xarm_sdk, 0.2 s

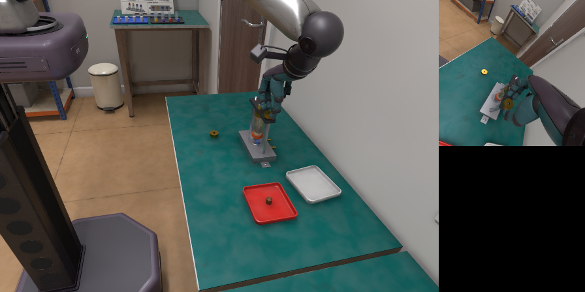R 586 -117 160, 0 0 -100, 0 100 0, 32, tips 15 23 124, 24 70 125, 6 71 125, -10 41 66, -22 39 60. Base. Camera 306 -677 485, 21 78 -59, 97 -23 5
arm.set_servo_cartesian([585.7, -117.4, 160.1, -179.9, -0.1, 179.9])
arm.set_gripper_position(283)
arm.move_thumb(15.2, 23.3, 124.2)
arm.move_index(23.5, 70.1, 125.2)
arm.move_middle(6.0, 70.5, 125.0)
arm.move_ring(-10.2, 40.5, 65.8)
arm.move_little(-21.7, 38.8, 59.8)
base.move(0.0, 0.0, 0.0)

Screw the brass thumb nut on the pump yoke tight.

arm.set_servo_cartesian([586.2, -116.0, 160.4, -180.0, -0.1, 179.9])
arm.set_gripper_position(282)
arm.move_thumb(15.3, 22.8, 124.0)
arm.move_index(23.8, 70.9, 125.2)
arm.move_middle(6.2, 71.1, 125.1)
arm.move_ring(-10.3, 40.3, 64.9)
arm.move_little(-21.4, 38.7, 59.8)
